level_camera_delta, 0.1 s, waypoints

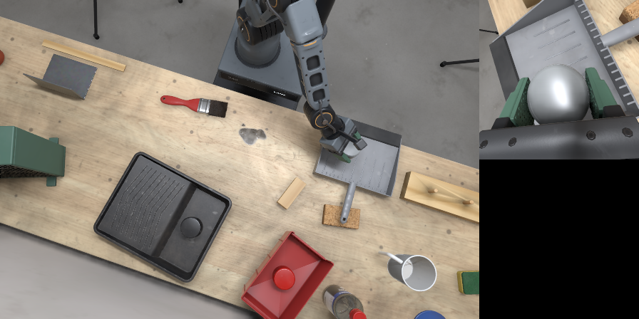R 330 1074 203, 62 67 -40, -55 1 -84, 61. Camera 1173, 0 99 16, 100 0 0

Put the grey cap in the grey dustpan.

R522513496500499500498
